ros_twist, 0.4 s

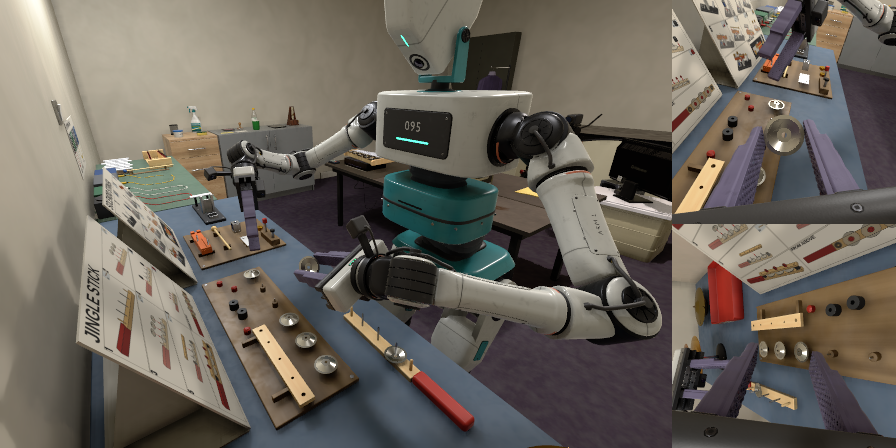R 504 -133 950, 23 76 -60, -20 -57 -80, 58. L 454 48 947, 8 -93 -35, -93 -19 30, 44. Base. Camera 716 539 1283, -50 -76 -40, -83 56 -1

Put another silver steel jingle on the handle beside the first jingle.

right_twist: {linear: {x: -0.012, y: -0.065, z: -0.079}, angular: {x: -0.64, y: -0.16, z: 0.21}}
right_gripper: {position: 0.058}
left_twist: {linear: {x: -0.072, y: 0.081, z: -0.079}, angular: {x: 0.71, y: -0.03, z: 0.02}}
left_gripper: {position: 0.034}
cmd_vel: {linear: {x: 0.000, y: 0.000}, angular: {z: 0.000}}
